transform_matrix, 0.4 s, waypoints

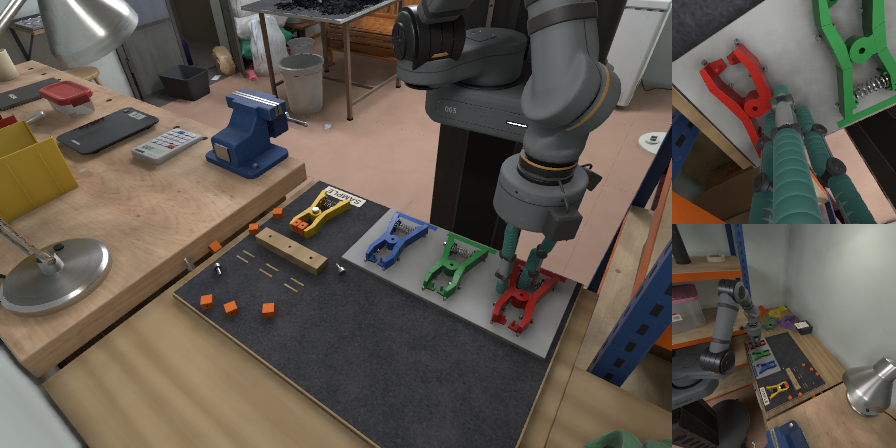R 419 205 39, 0 0 -100, 21 -98 0, 25. Base. Camera 902 260 529, -59 -48 -65, -59 81 -7
matrix: 0.978 0.210 -0.003 0.419 0.210 -0.978 0.003 0.205 -0.003 -0.004 -1.000 0.039; gripper: 0.025
base: 0.000 0.000 0.000

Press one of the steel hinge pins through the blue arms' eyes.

matrix: 0.953 0.302 -0.003 0.423 0.302 -0.953 0.004 0.197 -0.002 -0.005 -1.000 0.069
